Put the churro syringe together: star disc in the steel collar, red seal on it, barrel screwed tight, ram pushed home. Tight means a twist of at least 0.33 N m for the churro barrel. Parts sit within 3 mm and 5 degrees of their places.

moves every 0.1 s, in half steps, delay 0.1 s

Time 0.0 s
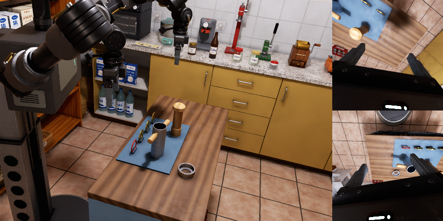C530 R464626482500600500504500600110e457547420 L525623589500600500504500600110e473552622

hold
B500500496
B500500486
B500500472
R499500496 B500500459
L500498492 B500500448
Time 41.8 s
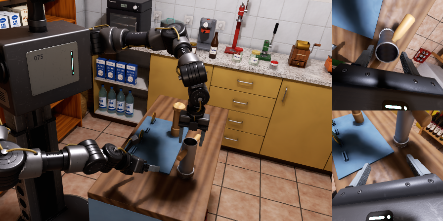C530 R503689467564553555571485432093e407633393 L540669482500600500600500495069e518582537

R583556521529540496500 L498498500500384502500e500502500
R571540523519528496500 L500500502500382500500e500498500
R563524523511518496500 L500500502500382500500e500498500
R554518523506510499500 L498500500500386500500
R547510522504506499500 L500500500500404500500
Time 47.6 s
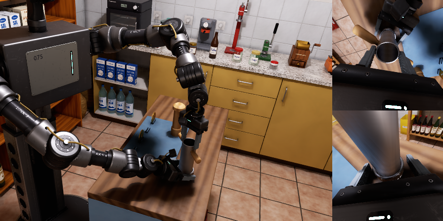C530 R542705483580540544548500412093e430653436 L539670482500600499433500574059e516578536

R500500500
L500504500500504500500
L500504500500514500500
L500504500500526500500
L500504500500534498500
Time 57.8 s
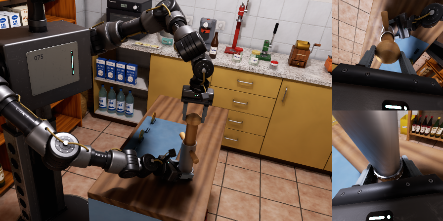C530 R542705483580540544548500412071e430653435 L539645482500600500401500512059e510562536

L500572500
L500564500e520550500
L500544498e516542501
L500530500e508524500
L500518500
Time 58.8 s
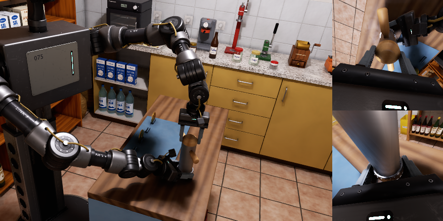C530 R542705483580540544548500412071e430653435 L539667482500600500401500512059e516577536

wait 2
R500498500500500502521 L500506500500500500521
L500502500
hold
R496500497 L500496500500500500519
R478496489 L498476500
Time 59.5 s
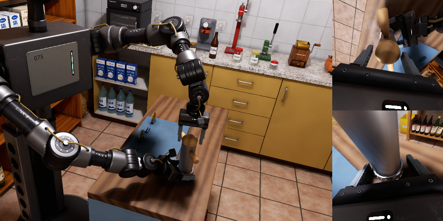C530 R542704483580541544548500412092e430653435 L539667482499600500401499511079e516577536

R458492477 L498452502500500498505
R438486465 L493434505
R426480461 L487426512500500500500
R424470460 L475434532
R432460464 L466448546
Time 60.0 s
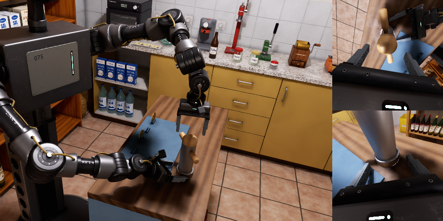C530 R530702476580541544548500412092e420654419 L538655483500600500401500511090e514569539

R448464473 L470464545
R467476483 L479478533
R484488491 L489490516
hold
hold
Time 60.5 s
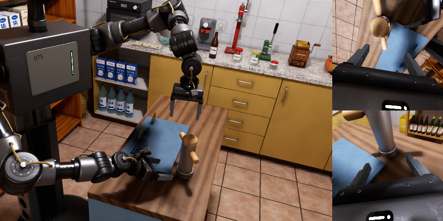C530 R517694470580541544548500412092e410652406 L532646492500600500401500511090e515562550

hold
hold
hold
hold
hold
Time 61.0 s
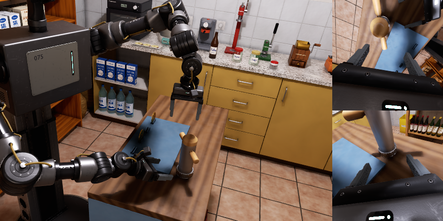C530 R518694470580541544548500412092e410652406 L532646492500600500401500511090e515562550

hold
hold
hold
hold
hold
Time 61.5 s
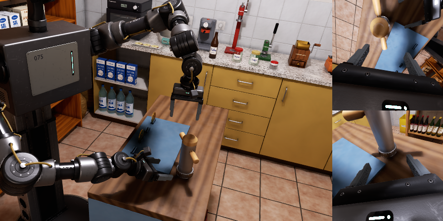C530 R518694470580541544548500412092e410652406 L532646492500600500401500511090e515562550

hold
hold
hold
hold
hold
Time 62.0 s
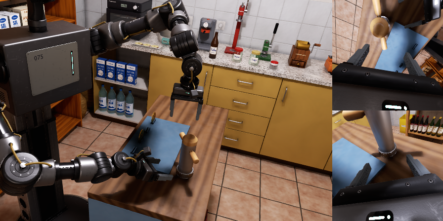C530 R518694470580541544548500412092e410652406 L532646492500600500401500511090e515562550

done
